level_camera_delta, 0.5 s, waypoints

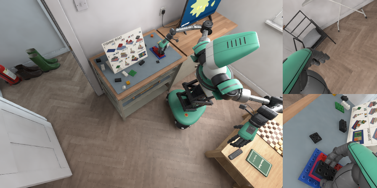R 268 997 1049, 1 100 -1, -83 0 -56, 30, tips 16 23 124, 25 68 125, 8 68 125, -10 43 56, -22 42 51. L 605 789 140, 0 100 -1, 58 0 82, 96, tips 15 12 123, 21 -106 124, 4 -106 125, -13 -107 122, -28 -104 102. Base. Camera 1054, 4 88 46, 100 -4 0

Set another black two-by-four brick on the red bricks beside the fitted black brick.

R500500500500500500507t500498500i499504500m498506500r500498505l500499504 L500500500 B500500500
